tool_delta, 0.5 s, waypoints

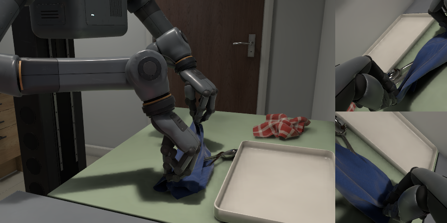R 9 295 605, -26 96 9, 91 27 -31, 0, tips 17 39 124, 24 52 125, 6 47 123, -14 43 56. L 81 243 830, -4 100 2, -79 -4 61, 0, tips 13 -40 124, 24 -50 125, 6 -49 124, -14 -43 56. Base. Camera 333, 0 26 97, 100 0 0

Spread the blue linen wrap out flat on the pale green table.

R500507512500500500501t506540478i498476488m500484489r500500500 L502507504500500500500t510461479i498521490m500516489r500501501 B500500500
